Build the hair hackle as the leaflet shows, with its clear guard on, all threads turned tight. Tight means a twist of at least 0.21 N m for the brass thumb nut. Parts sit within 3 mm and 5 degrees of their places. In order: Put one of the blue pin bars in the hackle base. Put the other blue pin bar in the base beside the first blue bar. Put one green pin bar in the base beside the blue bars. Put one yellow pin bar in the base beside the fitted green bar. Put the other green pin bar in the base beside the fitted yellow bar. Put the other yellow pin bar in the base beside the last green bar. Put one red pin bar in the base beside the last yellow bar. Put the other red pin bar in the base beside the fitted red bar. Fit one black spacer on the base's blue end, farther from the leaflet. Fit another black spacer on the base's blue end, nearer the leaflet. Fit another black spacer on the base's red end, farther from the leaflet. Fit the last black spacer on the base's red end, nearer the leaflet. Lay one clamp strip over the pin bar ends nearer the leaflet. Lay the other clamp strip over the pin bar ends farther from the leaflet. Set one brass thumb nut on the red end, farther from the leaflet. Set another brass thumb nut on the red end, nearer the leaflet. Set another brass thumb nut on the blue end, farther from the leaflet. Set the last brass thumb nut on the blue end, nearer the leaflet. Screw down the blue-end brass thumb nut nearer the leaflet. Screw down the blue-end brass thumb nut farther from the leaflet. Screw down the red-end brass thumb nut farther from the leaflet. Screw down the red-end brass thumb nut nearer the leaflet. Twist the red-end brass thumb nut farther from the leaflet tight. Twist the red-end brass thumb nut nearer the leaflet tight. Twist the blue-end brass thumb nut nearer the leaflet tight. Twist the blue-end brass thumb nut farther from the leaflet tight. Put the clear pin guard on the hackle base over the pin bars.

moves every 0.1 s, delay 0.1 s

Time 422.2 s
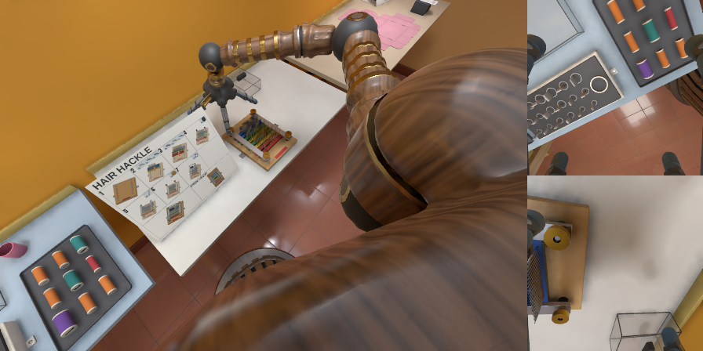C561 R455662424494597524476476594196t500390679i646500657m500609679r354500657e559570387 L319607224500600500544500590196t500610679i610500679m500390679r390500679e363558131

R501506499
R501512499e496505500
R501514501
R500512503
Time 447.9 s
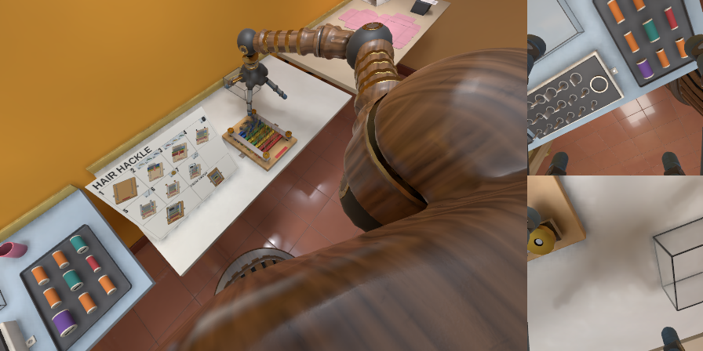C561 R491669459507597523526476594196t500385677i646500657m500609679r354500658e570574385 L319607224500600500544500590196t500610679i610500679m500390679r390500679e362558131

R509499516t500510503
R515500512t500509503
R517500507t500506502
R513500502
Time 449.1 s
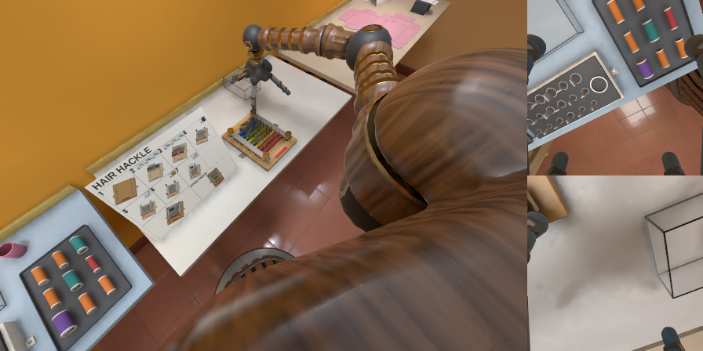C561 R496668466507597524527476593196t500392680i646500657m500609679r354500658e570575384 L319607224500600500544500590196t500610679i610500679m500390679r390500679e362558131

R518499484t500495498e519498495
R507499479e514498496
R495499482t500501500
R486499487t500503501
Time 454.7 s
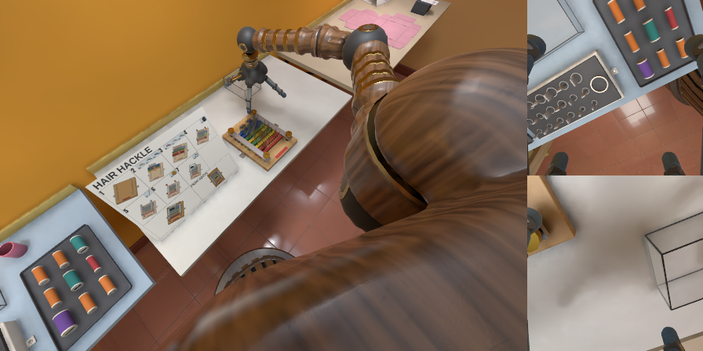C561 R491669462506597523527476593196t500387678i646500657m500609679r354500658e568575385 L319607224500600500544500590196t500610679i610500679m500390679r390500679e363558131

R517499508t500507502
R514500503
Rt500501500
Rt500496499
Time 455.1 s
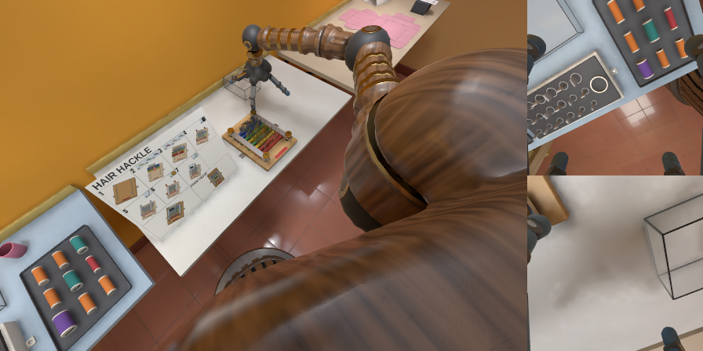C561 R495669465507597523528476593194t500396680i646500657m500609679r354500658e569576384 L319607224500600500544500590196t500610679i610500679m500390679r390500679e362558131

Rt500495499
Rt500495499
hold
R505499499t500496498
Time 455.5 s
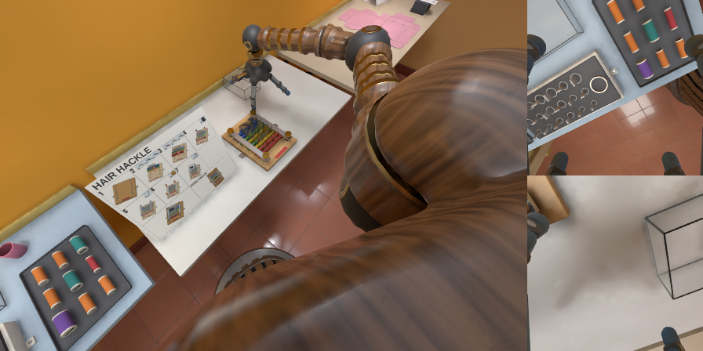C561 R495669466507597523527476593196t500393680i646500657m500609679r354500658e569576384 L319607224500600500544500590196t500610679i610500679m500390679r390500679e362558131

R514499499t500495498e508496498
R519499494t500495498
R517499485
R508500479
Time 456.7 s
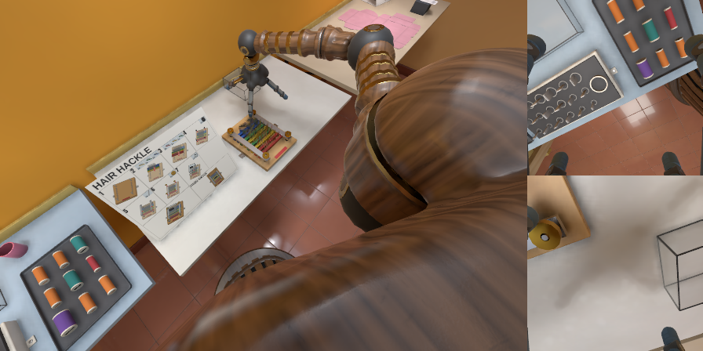C561 R491669458507597523524477594196t500384676i646500657m500609679r354500658e571575384 L318608224500600500544500590196t500610679i610500679m500390679r390500679e362559132

R506499517t500509503
R512499514t500509503
R517499510t500510504e502499500
R516500506t500508503e506497498
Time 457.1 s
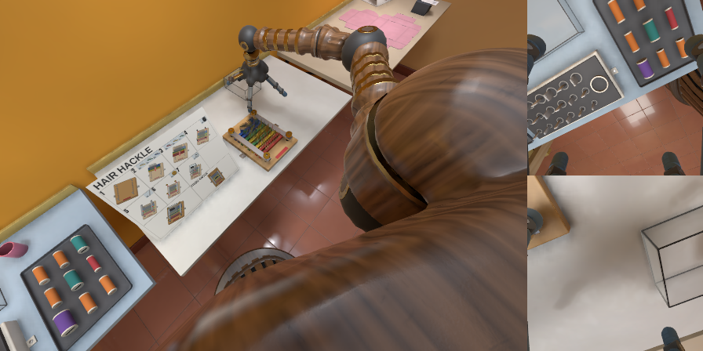C561 R492669464506597523528476593196t500390679i646500657m500609679r354500658e567576385 L319608224500600500544500590196t500610679i610500679m500390679r390500679e363559131

R513500503t500507502
hold
hold
Rt500509503
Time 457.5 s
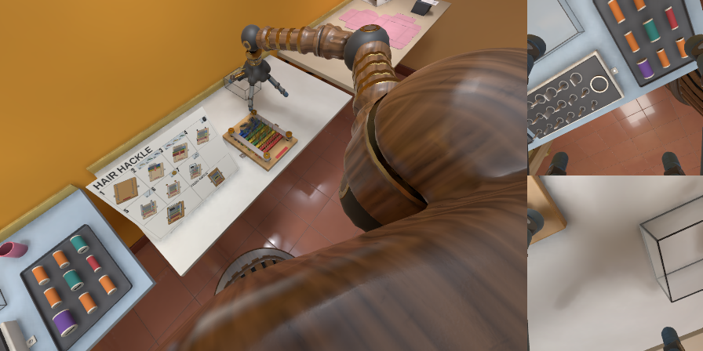C561 R494669465506597523531476592196t500388678i646500657m500609679r354500658e569575385 L319608224500600500544500590196t500610679i610500679m500390679r390500679e363558131

R507500501
R502499501t500510504
R498500500
R493500499t500501500
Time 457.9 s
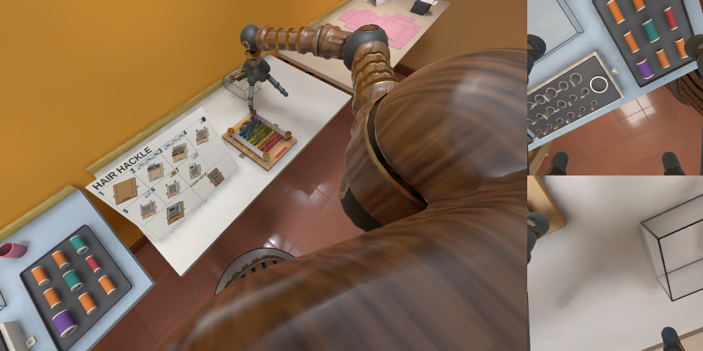C561 R493668465507597523530476592194t500396681i646500657m500609679r354500658e568575385 L319607224500600500544500590196t500610679i610500679m500390679r390500679e363558131

R493497499t500494498
R498491498
R506486494t500495499
R516483487t500498499e519488497
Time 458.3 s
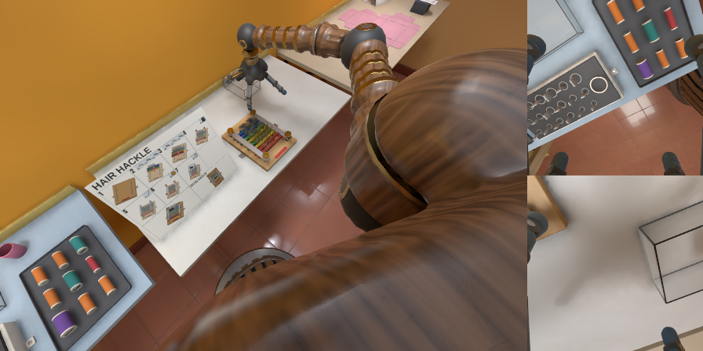C561 R491666464507597523527476593196t500392680i646500657m500609679r354500658e566575385 L319607224500600500544500590196t500610679i610500679m500390679r390500679e363558131

R526485480e529488494
R533490474e538493489
R537496470e543495485
R538498469e541495484
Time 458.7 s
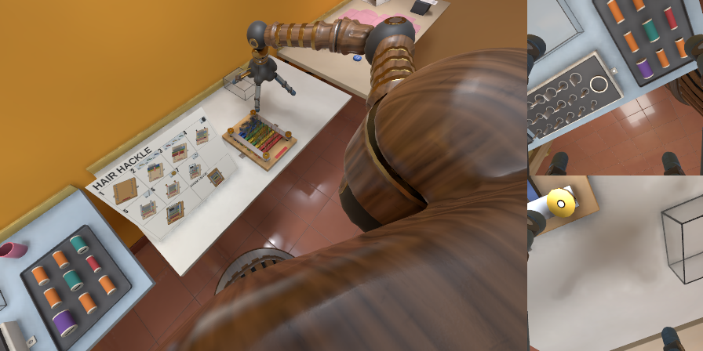C561 R502661455507597524527475593196t500390679i646500657m500609679r354500658e580570382 L319608224500600500544500590196t500610679i610500679m500390679r390500679e362559131

R538499468e540496482
R538499468e538495481
R538500467e539494478
R538499467e538496476
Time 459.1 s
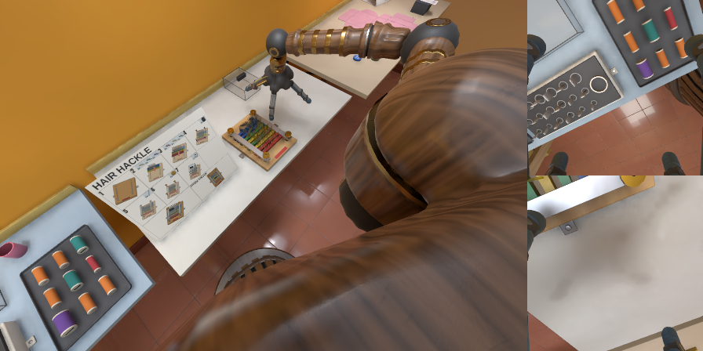C561 R519660441507597524527475593196t500390679i646500657m500609679r354500658e599567373 L319607224500600500544500590196t500610679i610500679m500390679r390500679e362558131

R538499468e536494475
R537500467e534494474
R530499468e529495476
R520499471
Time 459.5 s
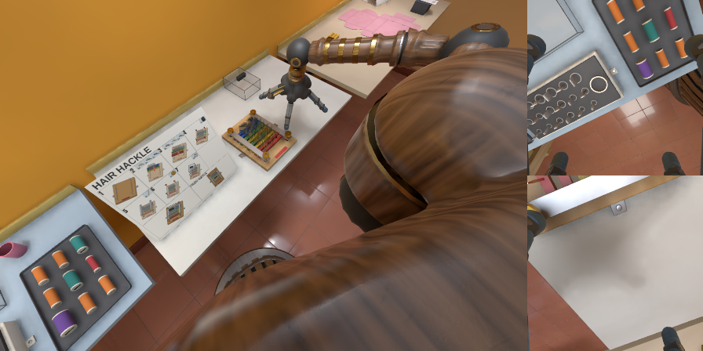C561 R535660426506597524527475593196t500390679i646500657m500609679r354500658e616564361 L318607224500600500544500590196t500610679i610500679m500390679r390500679e362558131

R510502477
R502505486
R498506494
hold
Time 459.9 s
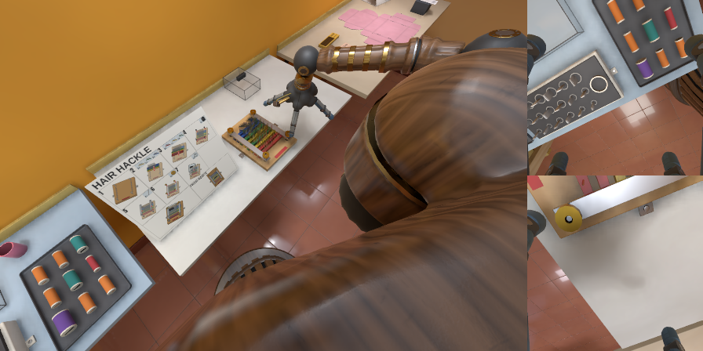C561 R538661418507597524527475593196t500390679i646500657m500609679r354500658e623564356 L318607224500600500544500590196t500610679i610500679m500390679r390500679e362558132

hold
R501499499
hold
R501502499
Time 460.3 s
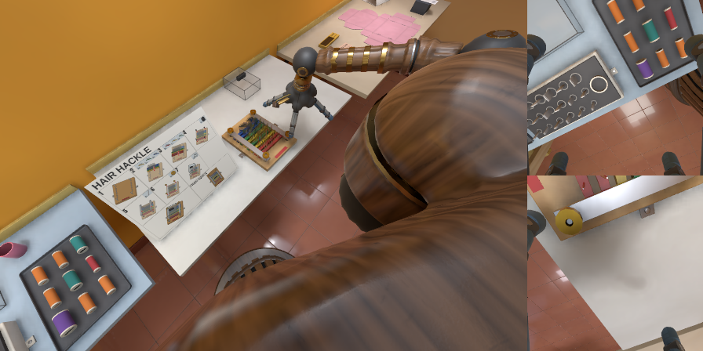C561 R538662418507597523527476593196t500390679i646500657m500609679r354500658e622565356 L318607224500600500544500590196t500610679i610500679m500390679r390500679e362558132

R501507499
R500512500
R500513501e495507504
R497510503e493505506
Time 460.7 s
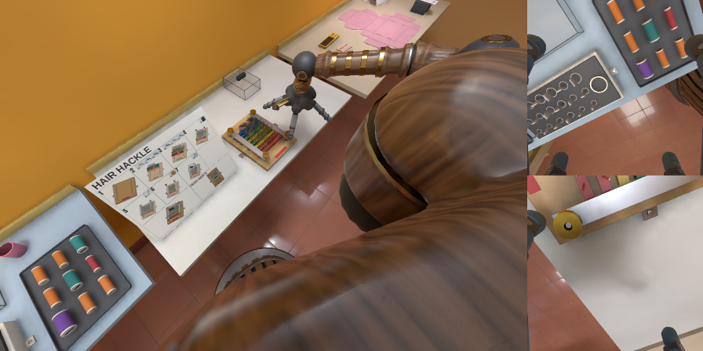C561 R537666418507597523527476593196t500390679i646500657m500609679r354500658e622567356 L318607224500600500544500590196t500610679i610500679m500390679r390500679e362558132

R490505507e489504510
R486501510
R488499511
R492499513
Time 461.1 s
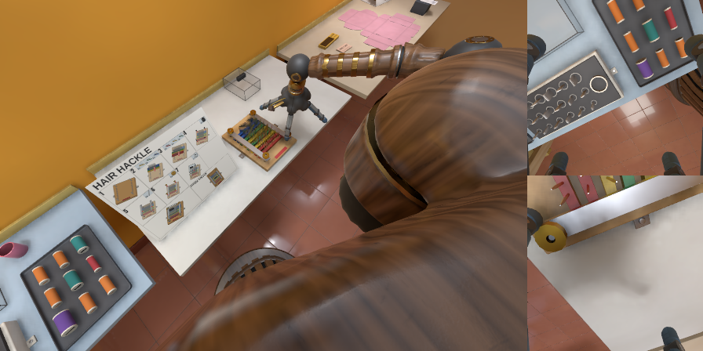C561 R533669421507597523526476593196t500387677i646500657m500609679r354500658e618569360 L318608224500600500544500590196t500610679i610500679m500390679r390500679e362559132

R496499514t500506502
R501499514t500507503
R507499513t500509504
R512499511t500509504
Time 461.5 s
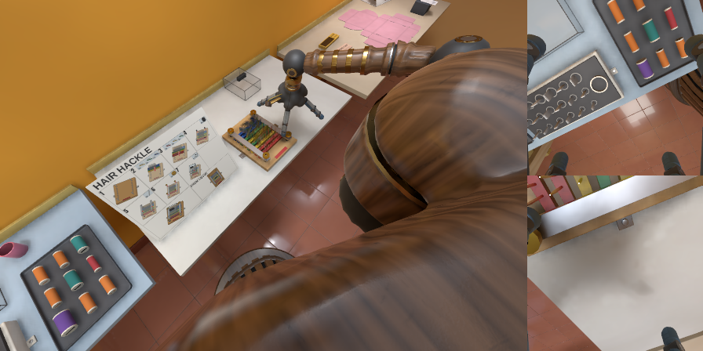C561 R531669427506597523527477593196t500386677i646500657m500609679r354500658e615571363 L318608224500600500544500590196t500610679i610500679m500390679r390500679e362559132

R516499508t500509503e504497497
R516500504e504495497
Rt500501500
Rt500499500
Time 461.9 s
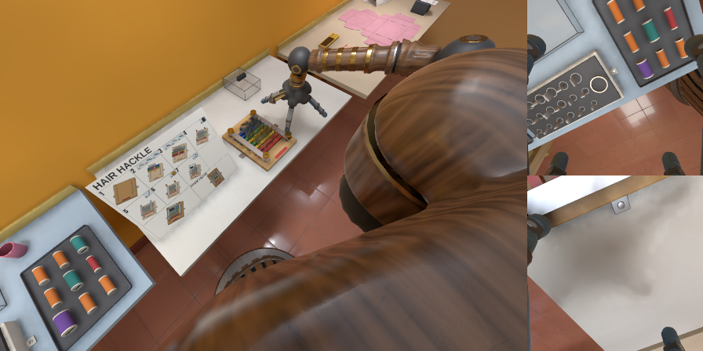C561 R536669430507597523528476593195t500395680i646500657m500609679r354500658e616570361 L318608224500600500544500590196t500610679i610500679m500390679r390500679e362559131

Rt500497499
Rt500495499
Rt500495498
R502499499t500494498
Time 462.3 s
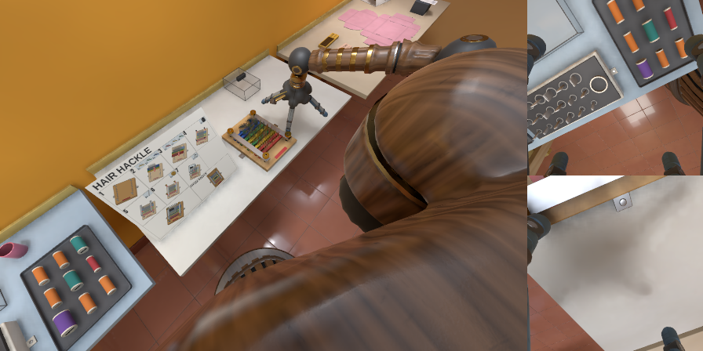C561 R536669430507597523527476593195t500395681i646500657m500609679r354500658e616570361 L318608224500600500544500590196t500610679i610500679m500390679r390500679e362559131

R509499499t500494497
R518499497t500494497
R519500488t500494498
R513500480
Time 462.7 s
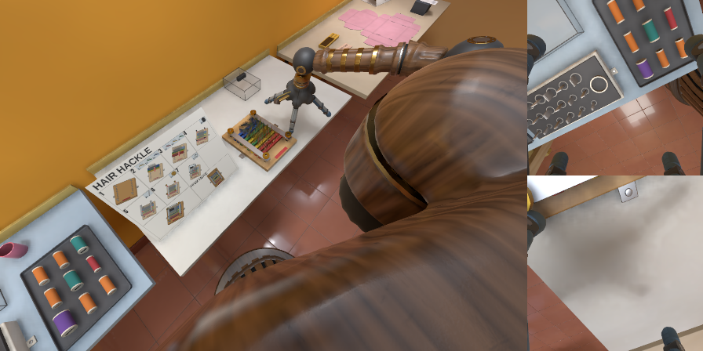C561 R541669429507597523527476593196t500390678i646500657m500609679r354500658e618569359 L318608224500600500544500590196t500610679i610500679m500390679r390500679e362559131

R501500480t500499500e507498494
R489499484t500503501e496498504
R484499490e493501507
R483499495e489502510
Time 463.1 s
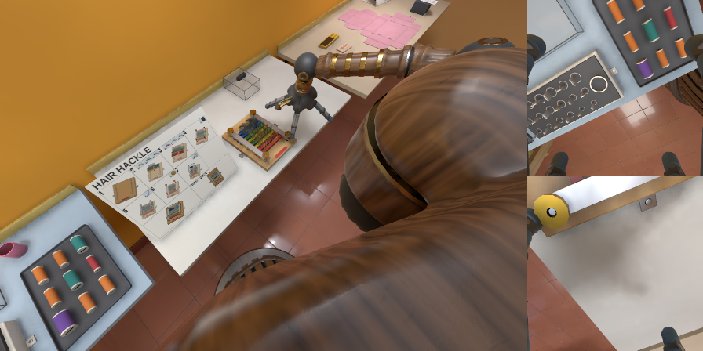C561 R539668422507597523526476593196t500389678i646500657m500609679r354500658e621569356 L318607224500600500544500590196t500610679i610500679m500390679r390500679e362559132

R482499501t500502501
R484499506
R488499512t500506502
R494499516t500508503
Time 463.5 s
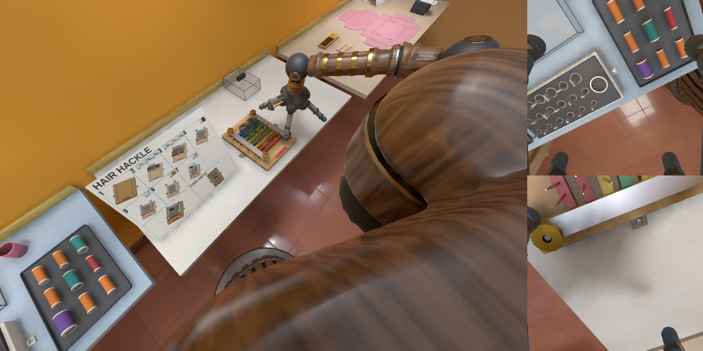C561 R532669422507597523526476594196t500385677i646500657m500609679r354500658e617569360 L318607224500600500544500590196t500610679i610500679m500390679r390500679e362559132

R502499517t500509503
R508499516t500510504
R514499512t500511504e503497498
R518500508t500509503e507495495
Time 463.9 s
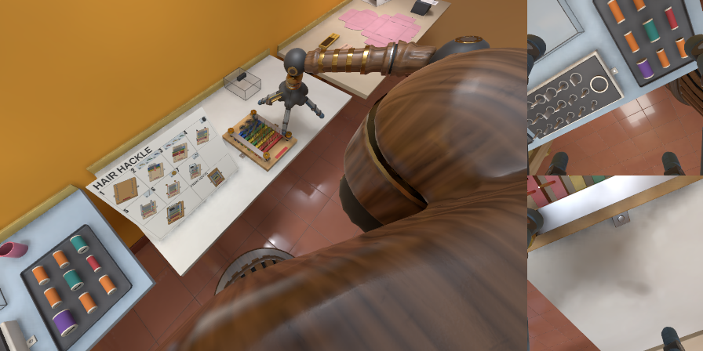C561 R532668429506597523528476593196t500390679i646500657m500609679r354500658e615571362 L319608224500600500544500590196t500610679i610500679m500390679r390500679e362559132

R522500504e510496492
R524500500t500499500e513497489
R519499490t500495498e514496488
R511500480t500494498
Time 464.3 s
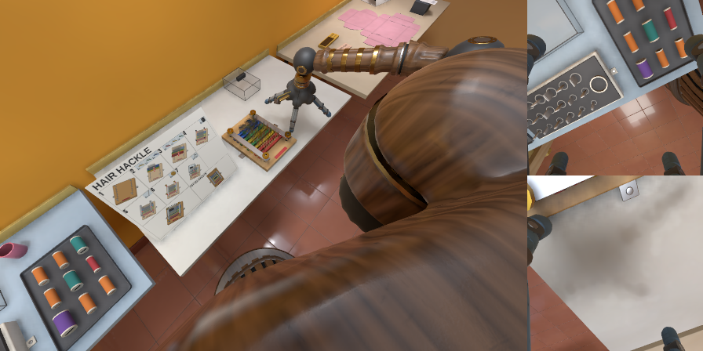C561 R541669429506597523527476593194t500396681i646500657m500609679r354500658e618569359 L318607224500600500544500590196t500610679i610500679m500390679r390500679e362559131

R500499480
R489499484
R484500490
R482500495
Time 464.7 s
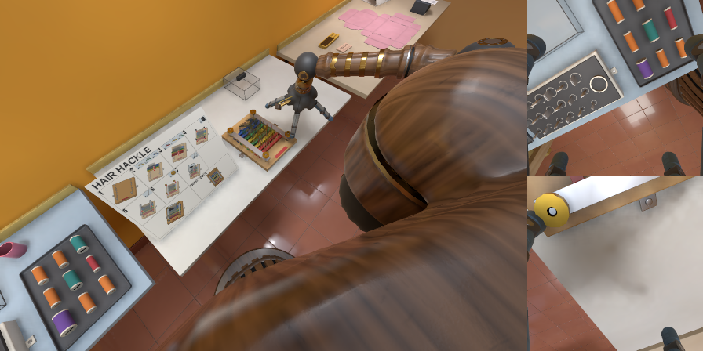C561 R539668422507597523526476593196t500391679i646500657m500609679r354500658e622569356 L318607224500600500544500590196t500610679i610500679m500390679r390500679e362558132

R482499501e487500512
R484499507
R488499512
R494499515t500507503
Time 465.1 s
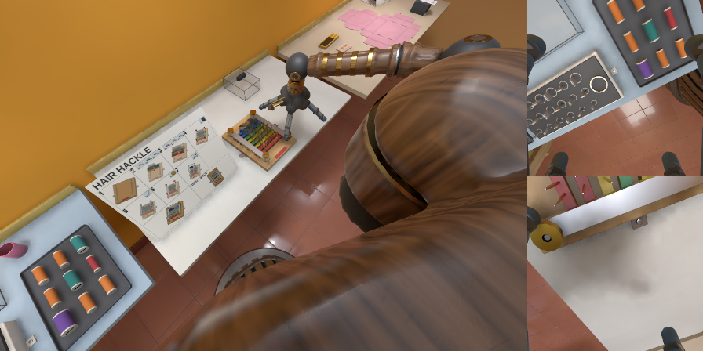C561 R532669422507597523526476594196t500385677i646500657m500609679r354500658e617569361 L318607224500600500544500590196t500610679i610500679m500390679r390500679e362558132

R502499517t500508503
R508499516t500510504
R514499512t500511504
R518500508t500511504
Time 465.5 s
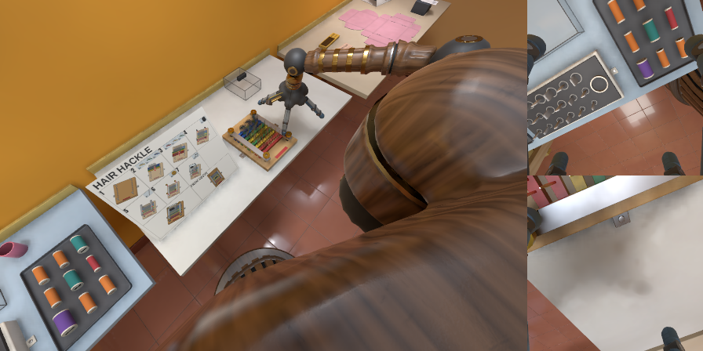C561 R533668429506597523529476593196t500392680i646500657m500609679r354500658e615571362 L319607224500600500544500590196t500610679i610500679m500390679r390500679e362559131

R523500504e510495492
R524501500t500501500e511494491
R519499491t500496498e514496488
R511500480t500494498e513499488
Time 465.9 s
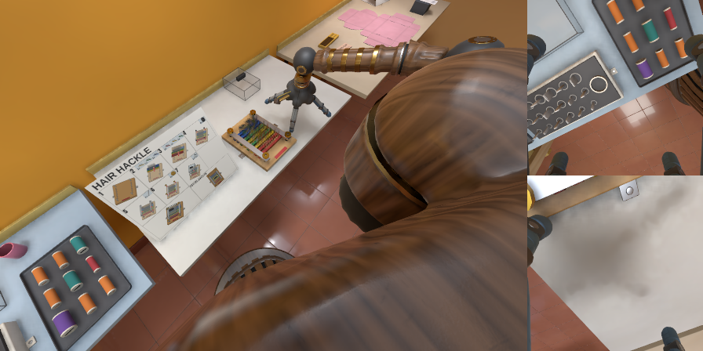C561 R540669429507597523527476593193t500397681i646500657m500609679r354500658e618569359 L318607224500600500544500590196t500610679i610500679m500390679r390500679e362558131

R500499480e505499495
R489500484t500497499e498502502
R484500490e493502507
R482500495e491502509
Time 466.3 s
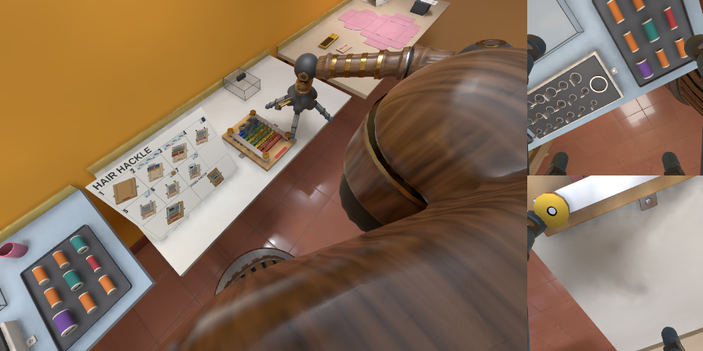C561 R539669422507597523526476593196t500391679i646500657m500609679r354500658e622569356 L318608224500600500544500590196t500610679i610500679m500390679r390500679e362559132

R481499501e487502512
R483499506
R488498512t500505502
R494498516t500506503
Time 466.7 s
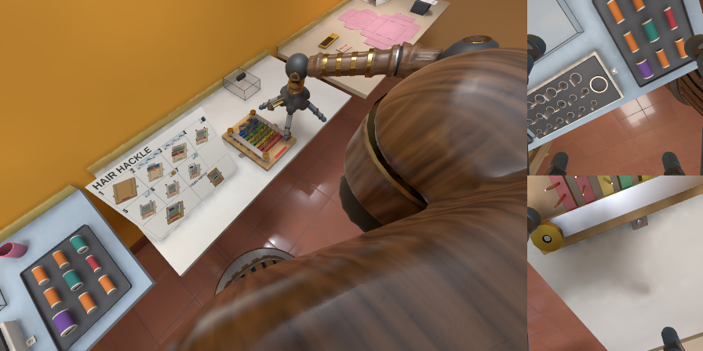C561 R532669422507597523526476594196t500385677i646500657m500609679r354500658e617570361 L318607224500600500544500590196t500610679i610500679m500390679r390500679e362559132

R502499517t500508503
R508499516t500510504
R514499512t500511504
R518499508t500510504e507495495
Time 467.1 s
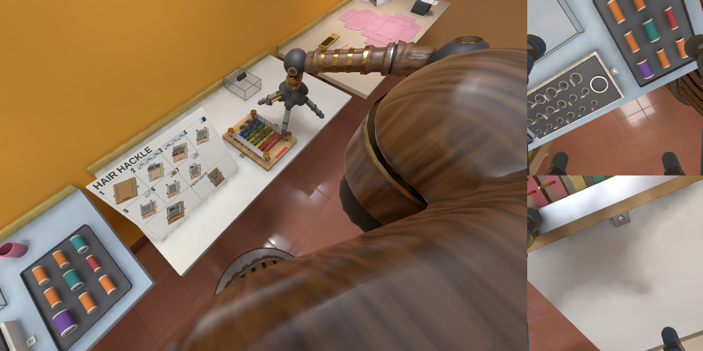C561 R532669429506597523528476593196t500389679i646500657m500609679r354500658e615571363 L319608224500600500544500590196t500610679i610500679m500390679r390500679e362559132

R522500503
R524500500t500500499
R519499491t500496498
R512500481t500494498
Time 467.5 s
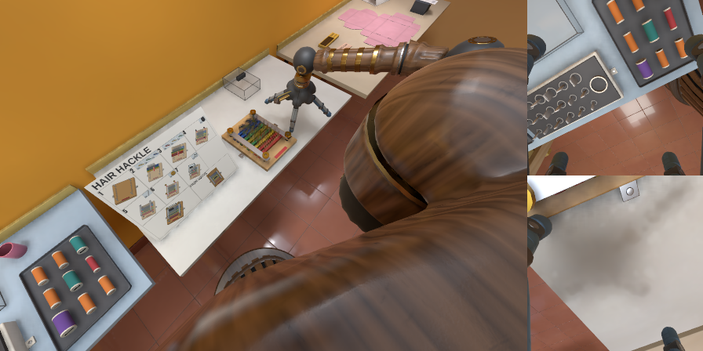C561 R541668429507597523527476593194t500396681i646500657m500609679r354500658e618569359 L318607224500600500544500590196t500610679i610500679m500390679r390500679e362558131

R500500480e507497494
R489499483
R484499489
R482500495
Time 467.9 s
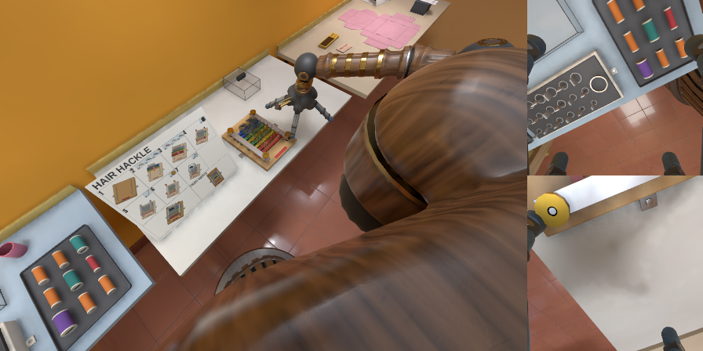C561 R539668422507597523526476593196t500391679i646500657m500609679r354500658e622569356 L318607224500600500544500590196t500610679i610500679m500390679r390500679e362558132

R481499501
R484499507
R489499512t500505501
R494499516t500507502e491500508
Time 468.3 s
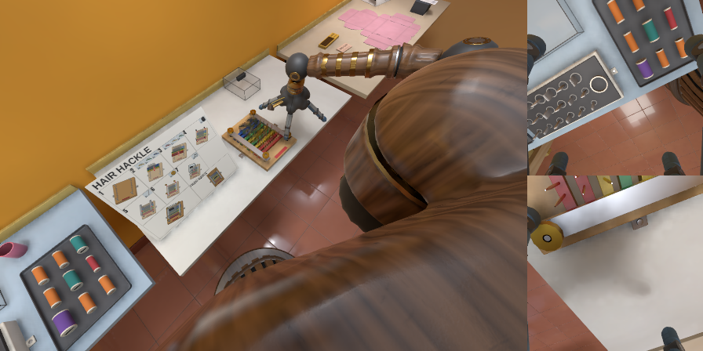C561 R532669422507597523526476594196t500385677i646500657m500609679r354500658e617570360 L318607224500600500544500590196t500610679i610500679m500390679r390500679e362558132

R501499517t500508503e493498506
R508499516t500510504e498498502
R514499512t500511504
R517499508
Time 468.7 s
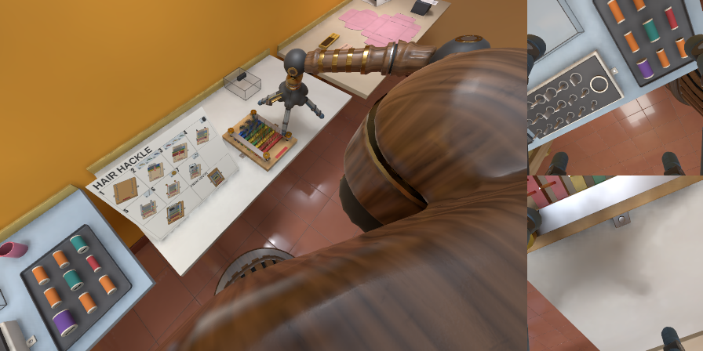C561 R532669428506597523528476593196t500389678i646500657m500609679r354500658e615570363 L319607224500600500544500590196t500610679i610500679m500390679r390500679e362558132

R514500504t500505502
R508500501
Rt500498499
Rt500495498
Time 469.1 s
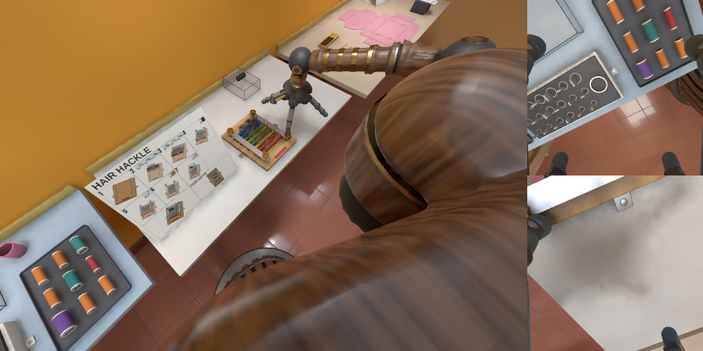C561 R536669430507597523528476593194t500396681i646500657m500609679r354500658e616570361 L318607224500600500544500590196t500610679i610500679m500390679r390500679e362559131

Rt500495498
Rt500495499
R505499499t500495499
R514499499t500494498
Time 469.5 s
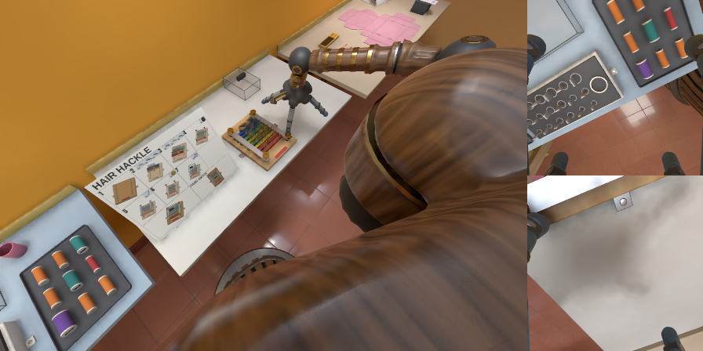C561 R536669430507597523527476593196t500393680i646500657m500609679r354500658e616570361 L318607224500600500544500590196t500610679i610500679m500390679r390500679e362558132

R519500494
R516500484e515495487
R507499478t500499499
R495499481t500501501
